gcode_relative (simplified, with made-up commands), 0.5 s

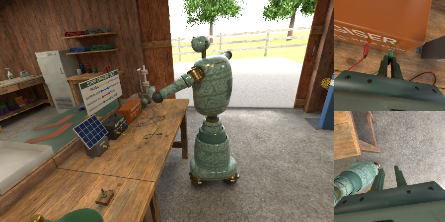R 313 -458 167, 22 7 -97, 30 -95 0, 28. L 609 235 54, 48 12 -87, 25 -97 0, 10. Base. Camera -397 1435 669, 48 -78 -40, -87 -49 -9

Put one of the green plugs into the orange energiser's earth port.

T2 G91 G1 X12.6 Y3.2 Z-0.5 A0.0 B0.0 C0.0 S0.0
M100 (base) -0.4 0.0 0.0
